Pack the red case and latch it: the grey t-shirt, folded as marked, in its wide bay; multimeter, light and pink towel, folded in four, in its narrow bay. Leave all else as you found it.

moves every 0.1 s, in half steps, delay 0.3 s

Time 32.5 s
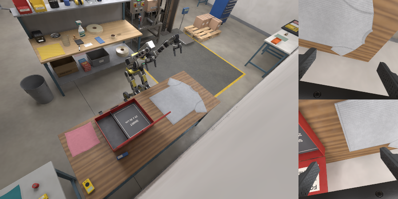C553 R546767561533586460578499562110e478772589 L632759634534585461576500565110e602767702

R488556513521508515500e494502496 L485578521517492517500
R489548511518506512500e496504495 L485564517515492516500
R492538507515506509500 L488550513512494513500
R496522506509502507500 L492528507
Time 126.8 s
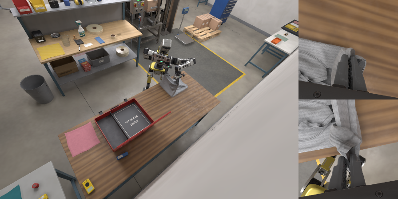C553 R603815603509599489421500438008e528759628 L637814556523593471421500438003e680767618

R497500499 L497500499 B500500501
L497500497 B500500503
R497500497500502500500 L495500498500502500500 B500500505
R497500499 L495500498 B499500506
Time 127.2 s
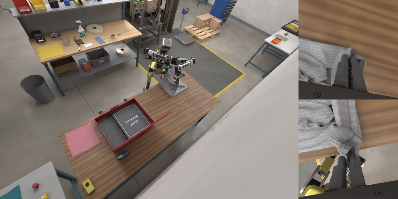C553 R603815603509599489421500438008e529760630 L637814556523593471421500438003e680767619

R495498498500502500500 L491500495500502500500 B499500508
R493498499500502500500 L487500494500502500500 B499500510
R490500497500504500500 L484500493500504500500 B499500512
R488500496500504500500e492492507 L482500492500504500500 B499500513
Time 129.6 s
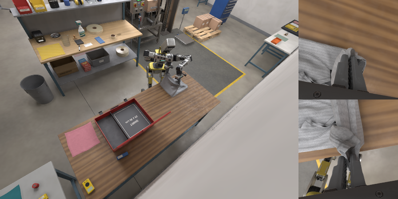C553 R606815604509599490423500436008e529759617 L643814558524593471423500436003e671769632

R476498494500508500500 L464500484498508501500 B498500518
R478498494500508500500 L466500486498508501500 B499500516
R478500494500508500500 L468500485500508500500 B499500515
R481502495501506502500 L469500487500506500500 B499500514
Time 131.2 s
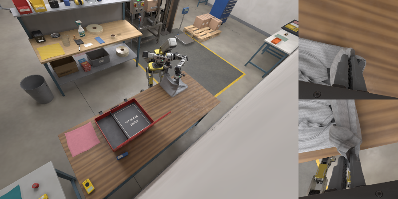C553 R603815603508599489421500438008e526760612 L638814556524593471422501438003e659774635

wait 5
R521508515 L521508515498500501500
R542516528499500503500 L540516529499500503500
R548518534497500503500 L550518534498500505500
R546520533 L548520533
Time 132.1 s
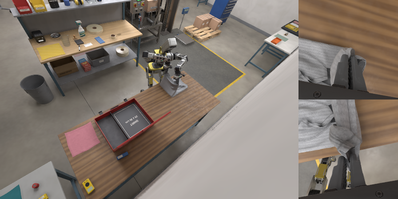C553 R603815604509599489421500438008e526760612 L638814556524593471421501438003e659774635

R542522530499500503500 L543522532499500503500
R542522530497500503500 L542524530499500503500
R542524530 L542526530497500503500
R540526529498500501500 L538526530497500503500
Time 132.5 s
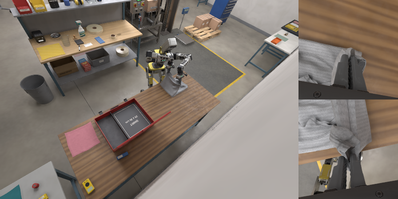C553 R614820611507599488421498438008e537757613 L648819564522593469421498438003e674772641

R537528528499500503500 L537526528499500503500
R536528526497500503500 L538528526499500503500
R536530524497500503500e552498516 L536532526497498503500
R534532525497500503500 L535534527497500503500
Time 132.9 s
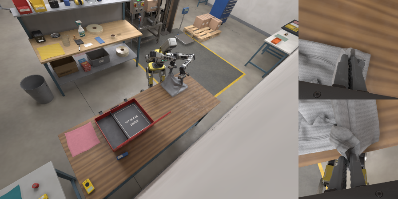C553 R622824617505599486422495438008e549756614 L656824570519592467421495438003e686772647

R534534525 L534534525498500505500
R534536525499500503500 L533536523
R531536524497498503500 L531538522497500503500
R531538522497498503500 L531538522497500503500
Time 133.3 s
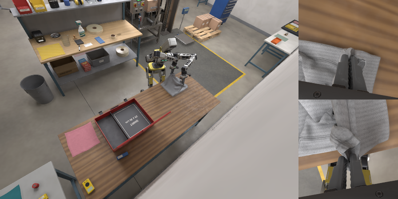C553 R630832623502599484422491438008e561756617 L665832576517592465422491438003e695775654

R529540523497500503500 L531540522497500503500e529516529
R527538519497500503500 L527538519497500503500e526514526
R515524511 L516522513
L504508505
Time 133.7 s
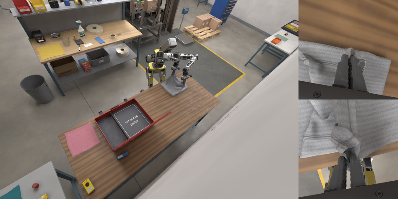C553 R637841628499598482422488438008e572759620 L672840581515592464422488438003e703780660

R498500501
hold
hold
hold
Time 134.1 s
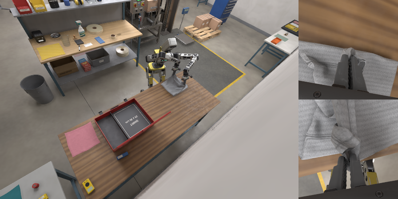C553 R640845630498598481423486438008e578761622 L675844583514592463422487438003e707782663

hold
L502498499
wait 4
L499500498
R499500498500502500500 L497500497 B500500501
B500500503
R499500498 L497500497499502503500 B500500505
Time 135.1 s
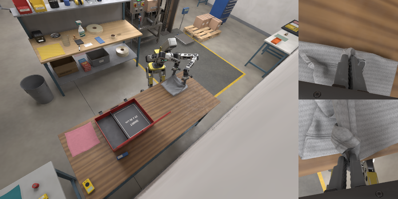C553 R640845631498598481423486438008e578761622 L675844583514592463422487438003e707782663

R497500499 L497500497 B500500507
R495500498500502500500 L493500494500502500500 B500500508
R494500496 L488500492 B500500510
R493500494500504500500 L487500490500504500500 B500500512
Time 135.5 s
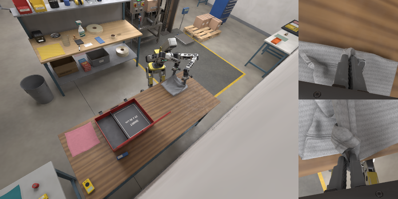C553 R641845631498598481423487438008e579761622 L676844583513592463423486438003e707782664

R493500492498504501500 L487500490 B500500514
R490500491498504501500 L484500487500504500500 B500500515
R488500492500506500500 L479500485500506500500 B500500516
R487500490500506500500 L476500484500506500500 B500500517
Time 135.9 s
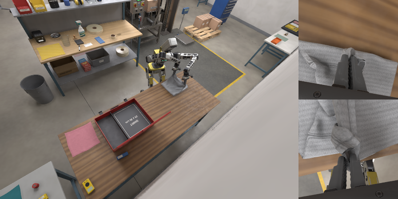C553 R641845631499598481423487437008e580761621 L677844584514592463423486438003e707782666

R487500488500506500500 L475500482500506500500 B500500519
R485500489500506500500 L475500480498506501500 B500500520
R485500489500508500500 L474500478498508501500 B500500521
R484500487500508500500 L471500477500508500500 B500500521
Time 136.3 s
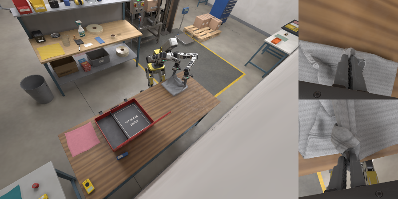C553 R642845632498598480424486437008e582760620 L678844585514592463424486437003e705782667

R483500485501508502500 L469500476500508500500 B500500522
R481500484501508502500 L468500474500508500500 B500500523
R481500486500508500500 L468500474498508501500 B500500524
R481498486500510500500 L466500475498508501500e479496474 B500500524
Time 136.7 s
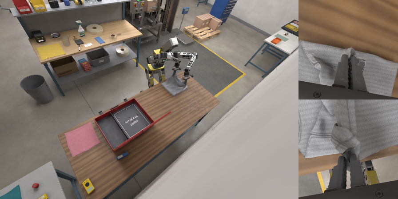C553 R642845632499598480424486436008e584759618 L679844586514592463424486436003e704782670

R481500484500510500500 L465498473500510500500 B500500523
R480500482500510500500 L465498471500510500500 B500500523
R478500483500508500500 L465500471500510500500 B500500524
R479500485500508500500 L465500473500510500500 B500500524
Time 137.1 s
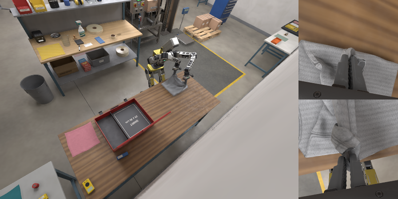C553 R643845632499598480425486435008e586758615 L680844587515592463425486435003e701782672

R481500484500510500500 L465500473500508500500 B500500523
R481500484500510500500 L465500473498508501500 B500500522
R481500484500508500500 L465500473498510501500 B500500521
R481500486500508500500 L468500474500510500500 B500500521
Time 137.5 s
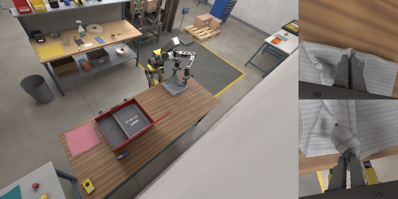C553 R643845632499598480425486435008e587757613 L680844587515592463425486436003e698782673

R483500485500508500500 L468500474500508500500 B500500520
R483500485501508502500 L469500476500508500500 B500500519
R484498487500508500500 L471500477498508501500 B500500517
R482498488498508501500 L471500477498506501500 B500500516
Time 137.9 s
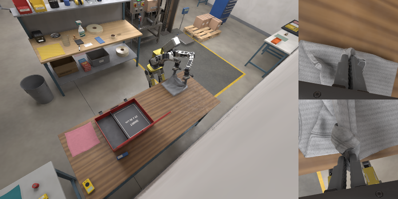C553 R643845632499598481425486436008e589756611 L679844586514592463425486436003e696784674

R485500489498508501500 L472500479500506500500 B500500515
R487500488500506500500 L477500481500506500500 B500500513
R487500490500506500500 L478500483500506500500 B500500512
R488500492500506500500 L479500485500506500500 B500500510
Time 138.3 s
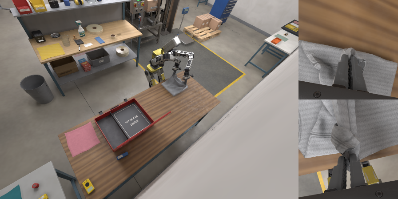C553 R642845632499598480424486436008e590755609 L679844586514592463424486436003e693785675

R491500493500504500500e489494500 L482500488500504500500 B500500508
R491500493500504500500e490496502 L486500486498504501500 B500500506
R493500494e493498499 L487500488 B500500505
R494500496501502502500e495498498 L491498493500502500500 B500500503
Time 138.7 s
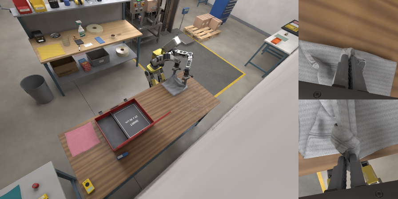C553 R642845632498598480424486437008e591754608 L678844585514592463424486437003e690786674

R496500495e497498497 L493498494500502500500
R497500497500502500500 L494500496500502500500
R497500499 L494502496500502500500
hold
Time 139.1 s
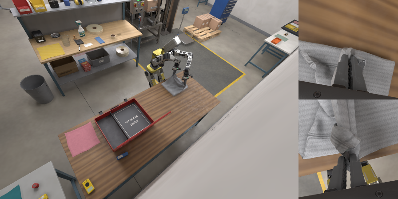C553 R641845631498598480423486437008e590754608 L677844584514592462423486437003e689786674

hold
R499500498
hold
hold
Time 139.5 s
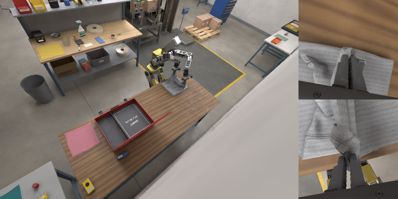C553 R640845631498598481423486438008e590753608 L675844583513592462422486438003e688786673

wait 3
R513514510497500503500 L513512510497500503500
R526526522494500507500 L526526522494500507500
R532530526493500509500 L534532525493500509500
R531528522493500509500 L531528522493500509500
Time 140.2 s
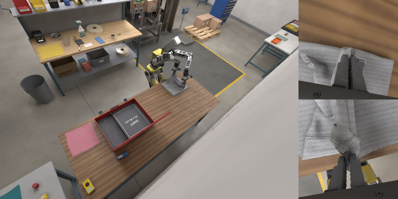C553 R640845630498598481423486438008e590753607 L675844583513592462422486438003e688786673

R527528519494500507500 L525528520493500509500
R526528522494500507500 L525528520495500509500
R525526520494500507500 L525526520495500509500
R523526519494500507500 L523526519494500507500
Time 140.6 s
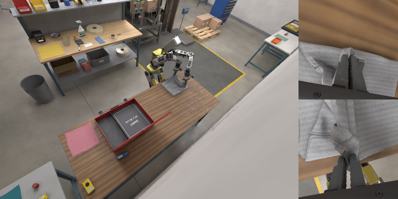C553 R646851635492597476424478439008e602757614 L682850588508590458424479439003e696790680

R522526517494500507500e539532517 L522526517494500507500
R519526516494500507500e538542504 L519526516495500509500
R519524514496500506500e535544501 L519524514494500507500
R519524514496500506500e533546502 L519524514494500507500
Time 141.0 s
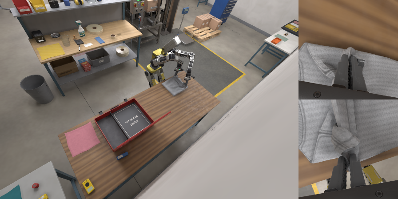C553 R652857640486595471425471440008e612763621 L687856593503589454425471440003e702794687

R516524513496500506500e530546501 L519524514496500506500
R516524513496500506500e529546501 L516524513496500506500
R515522511495500504500e525544503 L513522512494500507500
R513520510495498504500e522544502 L513520510496500506500
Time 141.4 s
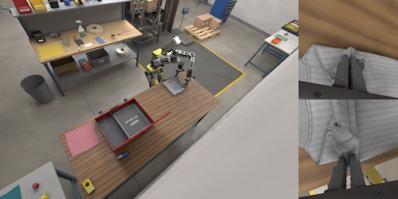C553 R656862643481593468427465442008e620772622 L691862596498587450427465442003e706799693

R507512506e513528501 L509512505
R503504501498500501500 L503504501
R500500500
hold
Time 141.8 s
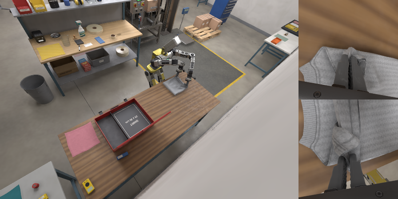C553 R659867646478591464429460443008e626782622 L695867599494585448428460443003e708803697

hold
hold
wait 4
R500500500500500500518 L498500501498500501522
hold
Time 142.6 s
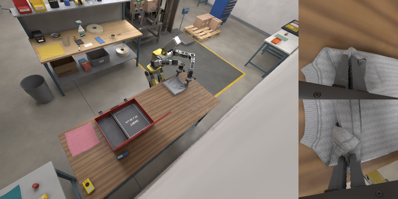C553 R660868646477590464429459443008e626783622 L695867599494585448429460443003e708803697

L500502500500500500500
hold
R503500503502500499504 L503500503501500497504
R510500509507500495500e500508489 L509498507504500494500
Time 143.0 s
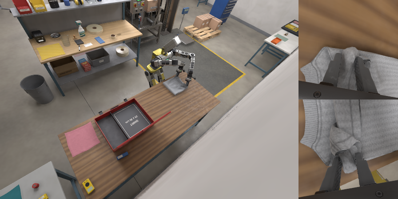C553 R660868646477590464429459443026e626783622 L695867599494585447429459443025e709804697

R519500514511500489500e498514479 L519498514508500488500
R525500520513500484500e498520475 L527498519513500484500
R529496525515500479504e496516474 L529498523516500481505
R529496523515500479500 L529496523516500481500
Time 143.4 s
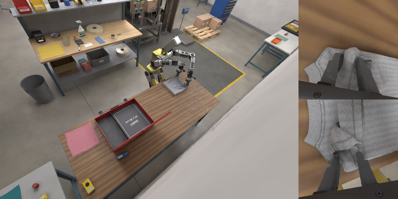C553 R661868647480592467428463442030e626784621 L696867600497586449427463442029e708803697

R525490520516500481505 L525488520516500481504
R522480517517500483500 L522480517514498481500
R519468514513500484503 L519468514513498484504
R515458511509500485500 L513458510512500487500
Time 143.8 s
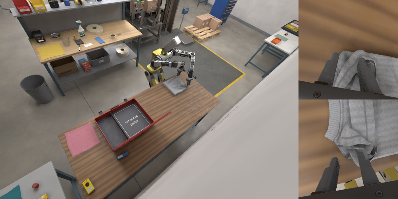C553 R667867651492597476424479439034e625787616 L701867604507590458423478440034e708798697

R509454507507500491500 L509454507509500490500
R502454499505500496500 L503454503
R496452495503498497500 L499452498502498499500
R493448492501494497500 L498450494503496501500
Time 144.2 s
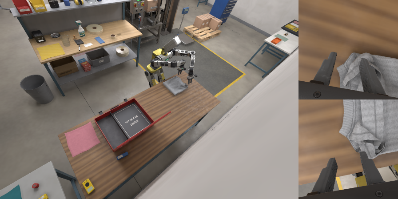C553 R671859655505599486422495438042e622783612 L706859608520593468422495438042e705792695

R490446487500492500500 L494448491503494501500
R487444484500492500500 L495444487503492501500e481470486
R481442480500490500500 L492442486503490503500
R477440475501490502500 L489440483502490506500
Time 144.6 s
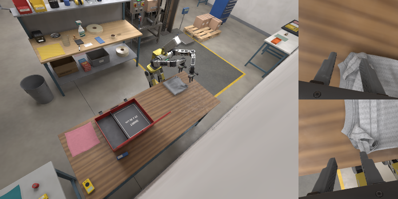C553 R670848654508599488424498435042e618778610 L706848607521593470423497436042e704788695

R475436471501488502500 L487438479502488506500
R471432466498486501500 L484434476500486506500
R475446471498488501500 L484450481500490506500
R488476487 L492476490
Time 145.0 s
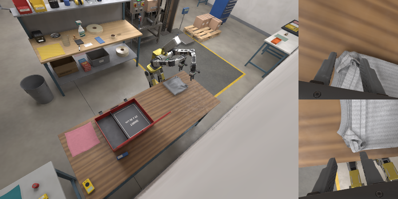C553 R666835649508599489429499430042e611773605 L704835604521594473429496430042e700782691

L499496498500498500500
hold
hold
B500500497
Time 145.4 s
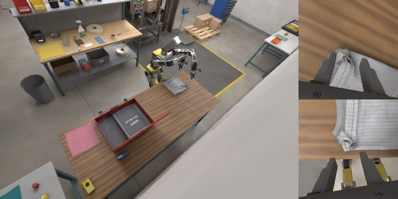C553 R662826644509599489434498425042e604769601 L701826600519595475433494426042e695779686

L502502499 B500500489
B500500477
R499500498 B500500465
L497500497 B500500454
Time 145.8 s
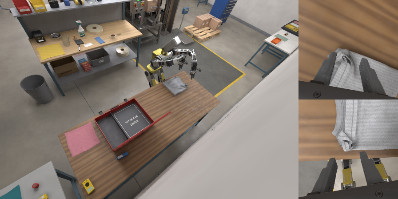C553 R662826644508599489433498426042e604769601 L701826600519595475433494426042e695778686

B500500444
B500500437
B500500431
B500500427
